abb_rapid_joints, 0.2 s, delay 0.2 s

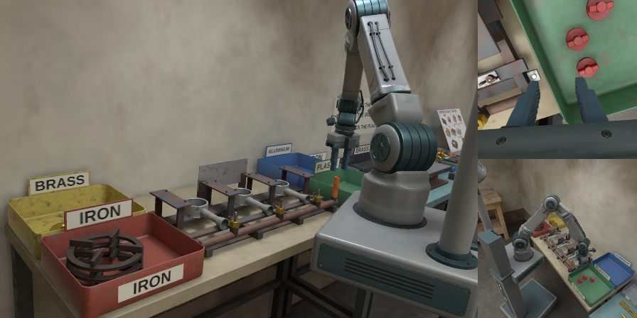R joints 44 35 -21 111 20 37 -44, 290 -419 105, 0 -2 -100, -56 -83 1, 40. Torso joints 574. Base. Camera -30 960 470, 44 -86 -26, -87 -48 9
MoveAbsJ [44.2,34.6,-21.3,111.2,19.7,36.7,-43.9], vmax, fine, tool0;
g_MoveTo 39.6;
Set_torso [573.9];
Set_base [0.0,0.0,0.0];

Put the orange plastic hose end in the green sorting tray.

MoveAbsJ [39.5,27.8,-21.8,125.6,20.4,29.4,-39.3], vmax, fine, tool0;
